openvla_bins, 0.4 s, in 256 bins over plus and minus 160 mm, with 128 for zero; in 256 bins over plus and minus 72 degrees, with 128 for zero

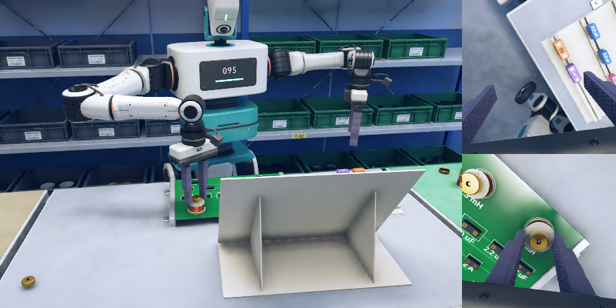R -100 120 1077, 0 92 40, -75 26 -61, 40. L 425 -66 1327, 0 92 40, -24 39 -89, 128. Base. Camera 1423, 0 -92 -40

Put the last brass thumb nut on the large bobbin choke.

103 121 104 128 114 124 92 128 128 128 128 128 128 255 128 128 128
